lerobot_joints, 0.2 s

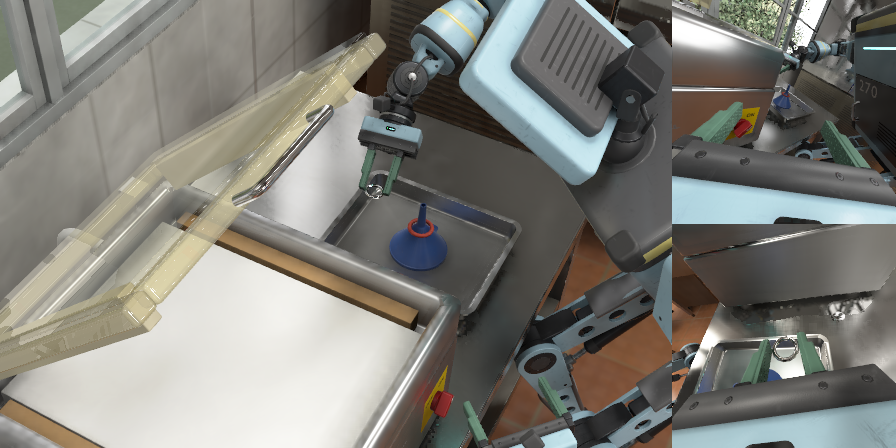R joints 98 102 -87 129 -42 23 -73, 423 -330 736, 49 68 -55, 81 -58 1, 37. L joints 31 45 3 121 128 -72 117, 387 199 775, 0 -100 -7, -99 -1 14, 110. Torso joints 223. Camera 902 958 2039, -21 -67 -72, -96 28 2
{"right_j1.pos": 97.9, "right_j2.pos": 101.8, "right_j3.pos": -86.5, "right_j4.pos": 128.9, "right_j5.pos": -42.0, "right_j6.pos": 23.0, "right_j7.pos": -72.7, "right_grip.pos": 33, "left_j1.pos": 30.9, "left_j2.pos": 45.2, "left_j3.pos": 2.9, "left_j4.pos": 120.6, "left_j5.pos": 127.5, "left_j6.pos": -72.1, "left_j7.pos": 116.7, "left_grip.pos": 100, "t1.pos": 223.1}

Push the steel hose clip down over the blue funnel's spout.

{"right_j1.pos": 99.5, "right_j2.pos": 108.0, "right_j3.pos": -92.4, "right_j4.pos": 134.2, "right_j5.pos": -36.9, "right_j6.pos": 24.2, "right_j7.pos": -83.1, "right_grip.pos": 26, "left_j1.pos": 30.9, "left_j2.pos": 45.2, "left_j3.pos": 2.8, "left_j4.pos": 120.5, "left_j5.pos": 127.5, "left_j6.pos": -72.1, "left_j7.pos": 116.7, "left_grip.pos": 100, "t1.pos": 223.2}
